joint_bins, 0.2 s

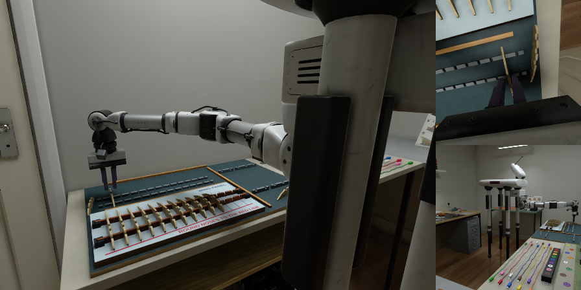R joints 6 91 -89 63 -90 92 58, 824 284 66, 0 0 -100, 0 100 0, 16. Torso joints 643. Base. Camera -5 346 388, 84 -49 -24, -51 -86 0

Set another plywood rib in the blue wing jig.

128 126 126 128 127 126 128 37 128 128 128 128
